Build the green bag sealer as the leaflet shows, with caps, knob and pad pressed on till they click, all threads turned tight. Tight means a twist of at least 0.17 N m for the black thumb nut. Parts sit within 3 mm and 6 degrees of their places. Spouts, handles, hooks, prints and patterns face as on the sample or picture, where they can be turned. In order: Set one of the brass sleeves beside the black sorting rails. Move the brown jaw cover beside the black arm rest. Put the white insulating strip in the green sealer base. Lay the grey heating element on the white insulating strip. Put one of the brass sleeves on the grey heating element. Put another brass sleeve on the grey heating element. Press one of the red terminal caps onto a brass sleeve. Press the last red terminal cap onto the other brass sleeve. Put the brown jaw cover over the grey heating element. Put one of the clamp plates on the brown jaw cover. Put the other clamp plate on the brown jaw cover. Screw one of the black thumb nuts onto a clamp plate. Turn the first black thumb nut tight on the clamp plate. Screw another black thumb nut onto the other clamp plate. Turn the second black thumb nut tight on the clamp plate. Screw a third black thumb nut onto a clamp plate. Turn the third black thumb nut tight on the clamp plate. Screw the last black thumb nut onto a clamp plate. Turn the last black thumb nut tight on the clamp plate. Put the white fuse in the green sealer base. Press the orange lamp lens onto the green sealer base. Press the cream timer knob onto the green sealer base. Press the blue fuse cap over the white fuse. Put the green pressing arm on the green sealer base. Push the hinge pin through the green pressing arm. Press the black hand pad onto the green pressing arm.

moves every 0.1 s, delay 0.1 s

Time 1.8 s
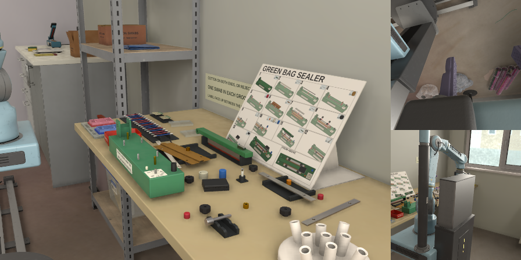C516 R376532458500600500544500410072e358455533

hold
B500497500
B500491500
B500481500
B501472500
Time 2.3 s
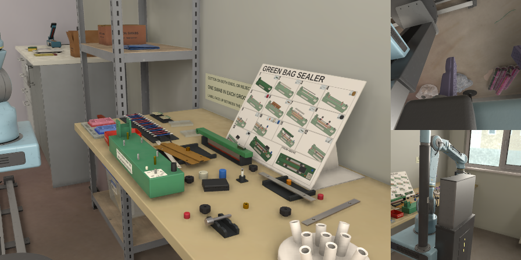C516 R377532456500600499544500410072e359455531

B501463501
B500456501
B501449500
B502443500
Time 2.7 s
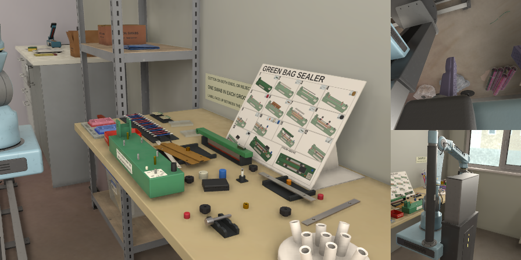C516 R385532440500600499544500410072e366455518

B501439501
B500437501
B501435501
B502435501
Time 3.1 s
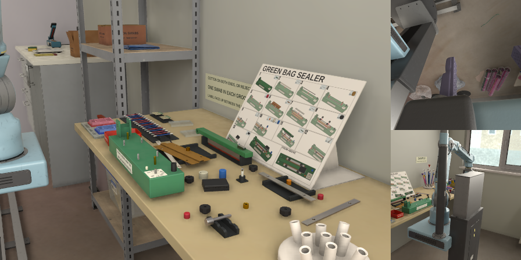C516 R397532419500600500545500410072e378455494

B501436500
B500439500
B501443501
B501448501
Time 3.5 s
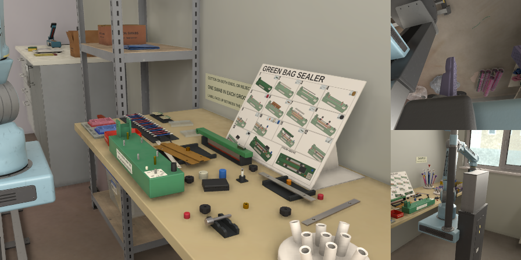C516 R412532391500600500545500411072e391455469

B500453500
B501460500
B501468501
B500478501
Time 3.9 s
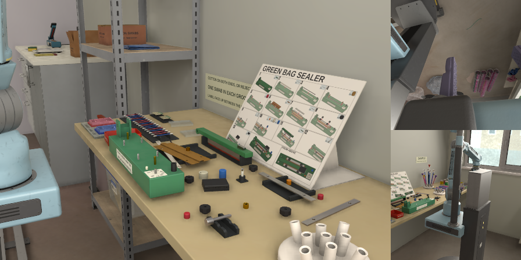C516 R422532374500600500545500411072e402455450

hold
hold
hold
hold
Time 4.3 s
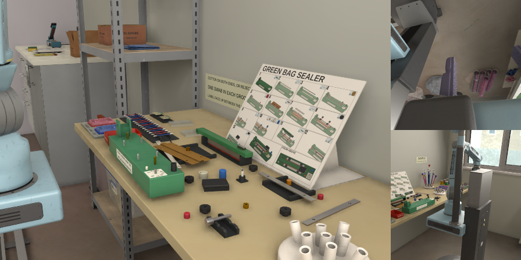C516 R423532371500600500545500411072e404455445

hold
hold
R503501508500500500473
R506502518
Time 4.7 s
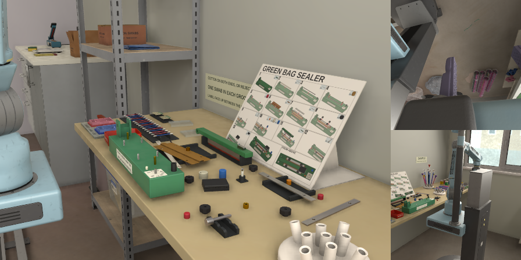C516 R423532371500600500545500411072e404455446

R510504531
R514506541
R517507548
R517507550
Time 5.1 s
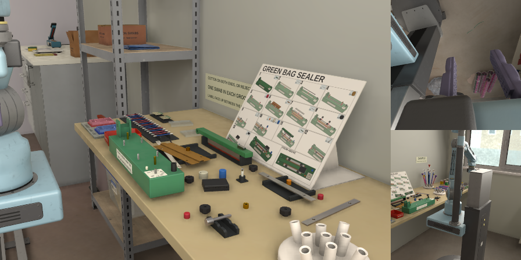C516 R429535386500600500545500411045e397452453

R517508550
R517508551
R517508550
R517508550
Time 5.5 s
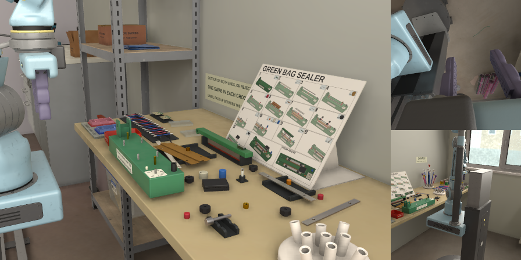C516 R436538408500600499545499411045e386451459

R518508550
R517508549
R517509550
R517509550
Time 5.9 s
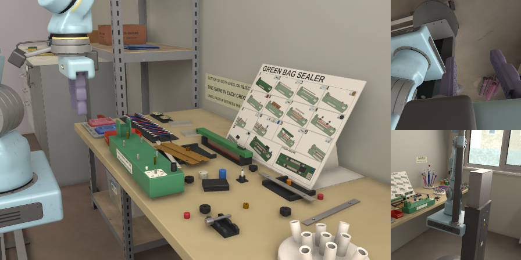C516 R444542430500600499545499411045e381450462

R518509549
R518510550
R517510550
R517510549
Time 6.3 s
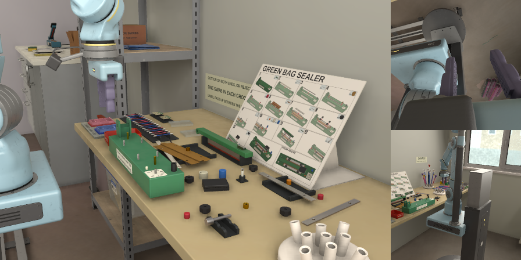C516 R452546453500600499545499411045e384450463

R518510549
R518510550
R517511549
R517511549
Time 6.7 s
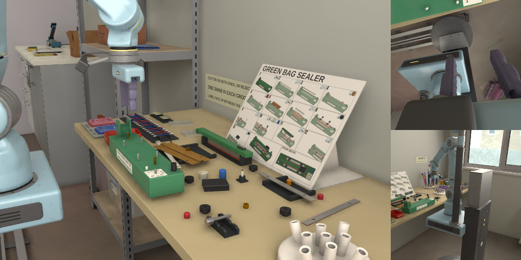C516 R460551475500600499545499411045e394451466

R517511549
R517512549
R518513549
R518514549
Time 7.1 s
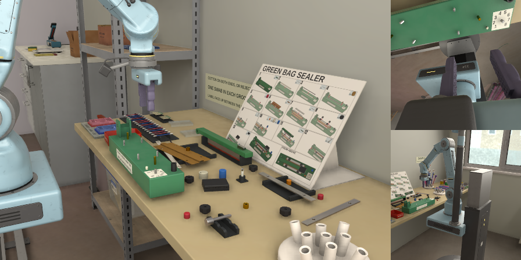C516 R468556496500600499545499411045e406453473

R517515548
R517516548
R516517547
R515519545
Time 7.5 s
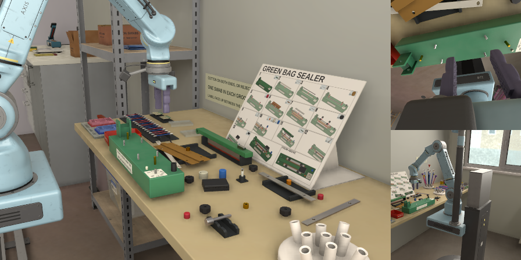C516 R476563518500600499545499411045e420459484

R513521538
R511522529
R507518517501500500500
R503513507
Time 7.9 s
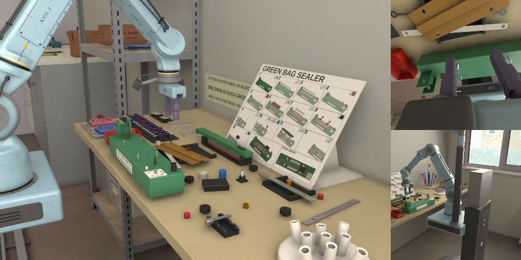C516 R481572533500600499545499411045e430467495

R500507501
hold
hold
R500499500
hold
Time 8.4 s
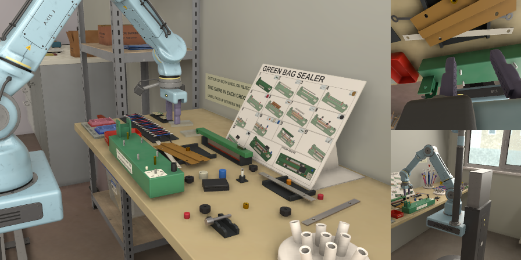C516 R481575534500600500545500411045e433469497

hold
R507504503500500500475
R514510507
R522521511
R526530513
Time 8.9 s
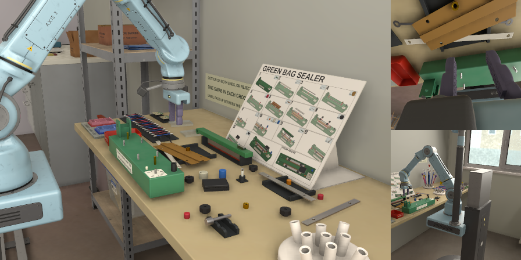C516 R484577536500600500545500411034e435472499

R522535511
R513533506
R506525503
R502517501
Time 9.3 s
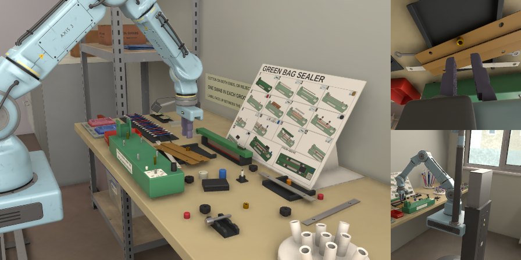C516 R493591540500600500545500411020e446483505

R500508500
hold
hold
R499504500500499500500
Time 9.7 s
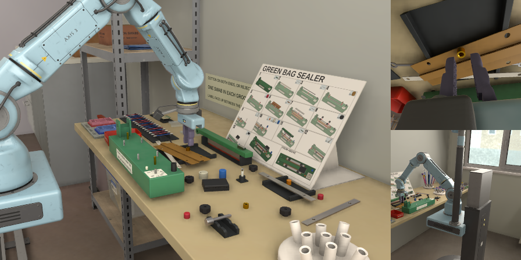C516 R494595540500600500545500411020e448486507

R499508500
R500510500499500500500
R500509500499500500480
R500506499
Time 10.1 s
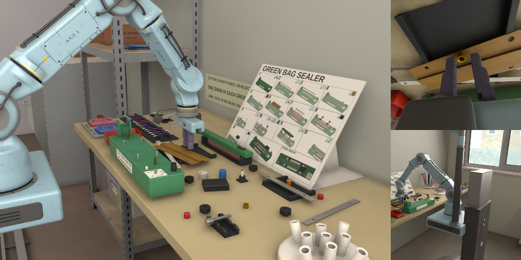C516 R494598540500600499546499411020e449487508

R501502498
R501500498
hold
hold
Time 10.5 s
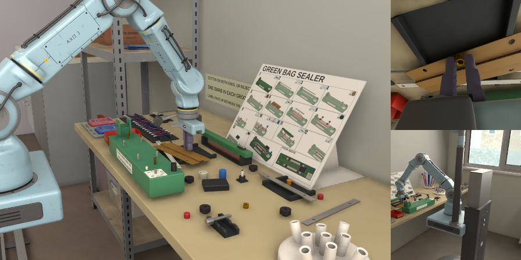C516 R494599540500600499546499411012e450488508

hold
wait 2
R500494501
R499488504
R497484515
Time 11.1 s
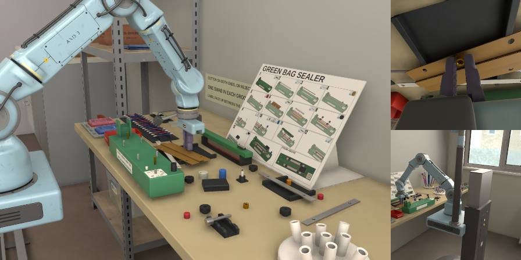C516 R494599540500600499546499411012e449487508

R494484528
R492490538
R491497543
R491506543
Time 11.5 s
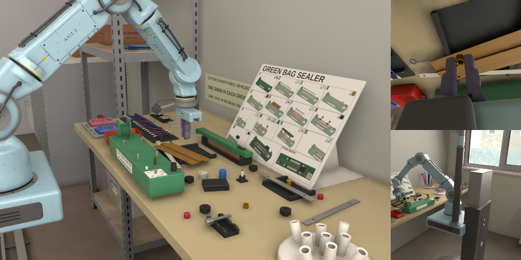C516 R492593548500600499546499411012e445487512

R491511540
R493517530
R495520519
R498517509
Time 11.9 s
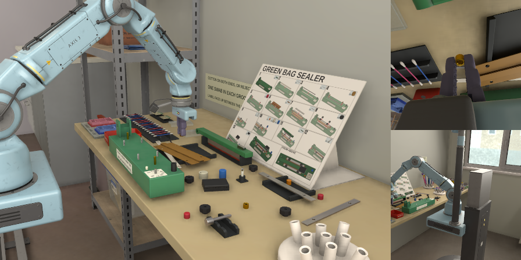C516 R488597568500600499546499411012e444494523

R500512503
R500507500
R500504500
hold
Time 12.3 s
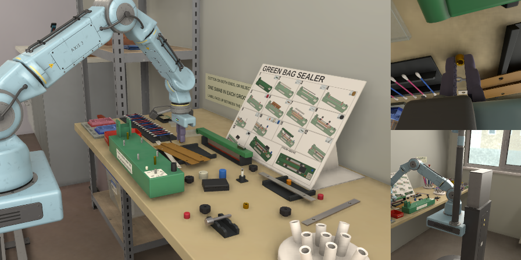C516 R488603570500600499546499411012e445498526

hold
R500501500500500500510
R500501500500500500506
hold
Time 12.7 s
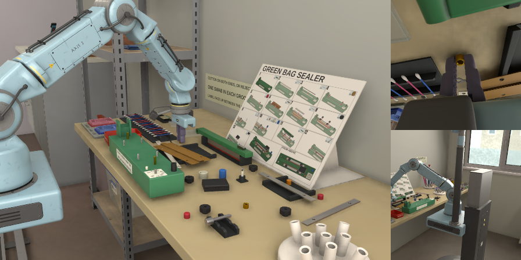C516 R488603570500600499546499411015e445499526

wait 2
R500499501
R499496501
R499491501500502500500
R499485498500507500508
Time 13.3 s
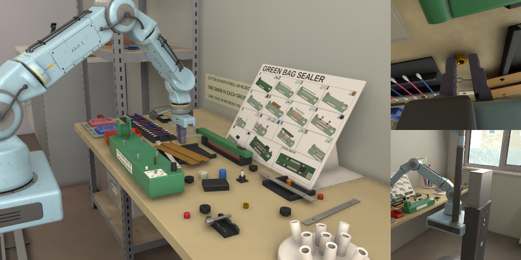C516 R487602570500600499546499411018e445498526

R500479488500520500500
R500477477499533500500
R500481470499539500500
R500487466500542500500
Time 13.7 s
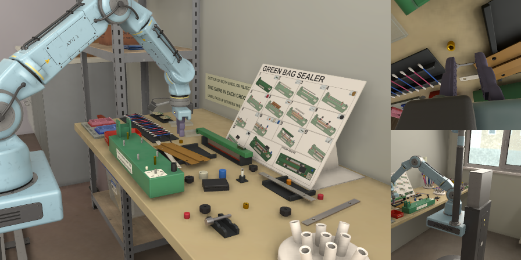C516 R487595567500600499526499403026e441491523

R500494463500542500500
R500499462499541501500
R500506467499541501500
R500512473499539500500
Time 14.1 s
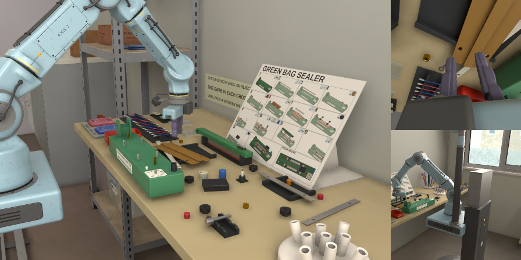C516 R487591551500600499463499407026e436484519

R499514484499527500500
R500511493500514500500
R500506498500506500500
R500502499
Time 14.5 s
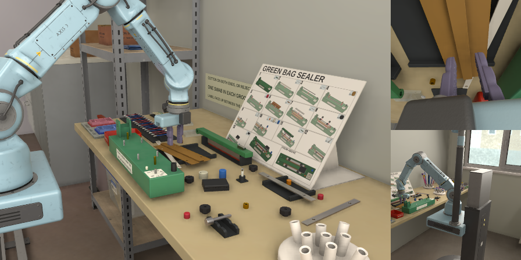C516 R487596541499600499423499437026e436485521

hold
hold
R500504501
R500508501
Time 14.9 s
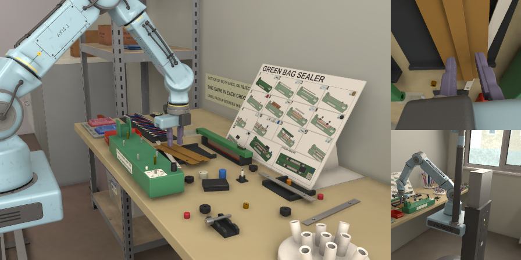C516 R487596541499600499422499438026e436485521

R500510500
R499508499500500500474
R499504499
R499501499
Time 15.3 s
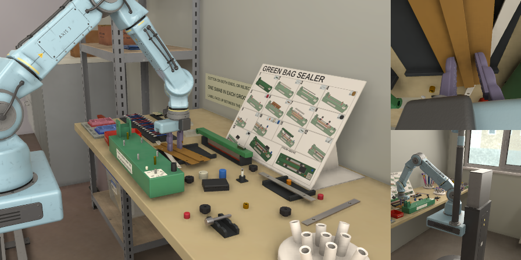C516 R487600541499600499422498438023e438487522

R499500499
hold
hold
hold
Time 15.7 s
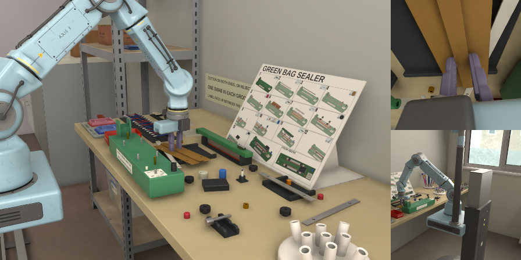C516 R486600541499600499422498438018e438487522

hold
hold
R502492501500501500500
R507485503500503500500
R522484510500506500500
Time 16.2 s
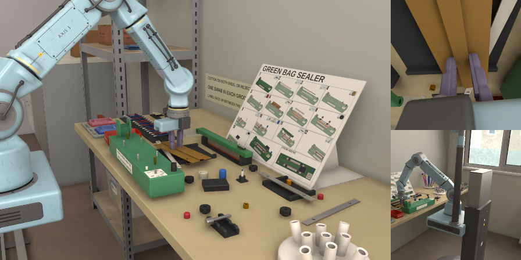C516 R487598541499600499421498439018e437487522

R536489516500508499500
R538500517500509499500
R531510514500509499500
R519515508500506499500
